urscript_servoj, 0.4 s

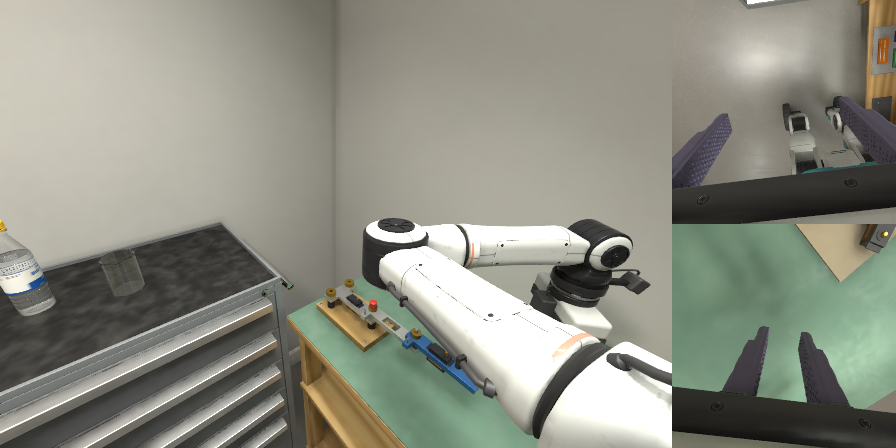R joints 86 14 93 115 95 91 13, 176 -581 101, 1 0 -100, -62 78 0, 36. L joints 125 39 -99 102 -61 98 -117, 409 163 319, 0 0 -100, 0 -100 0, 128. Torso joints 409. Base. Head -40 25. Camera 141 -59 561, 70 -58 -42, -64 -77 0
servoj([1.4957, 0.2400, 1.6181, 2.0035, 1.6539, 1.5810, 0.2256]) # right
rq_move(183) # right
servoj([2.1840, 0.6755, -1.7217, 1.7768, -1.0560, 1.7060, -2.0395]) # left
rq_move(0) # left
set_torso([0.409])
set_base([0.000, 0.000, 0.0000])
set_head([-0.6958, 0.4372])

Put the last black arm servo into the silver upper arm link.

servoj([1.4686, 0.3196, 1.6782, 2.0008, 1.6907, 1.5436, 0.3328]) # right
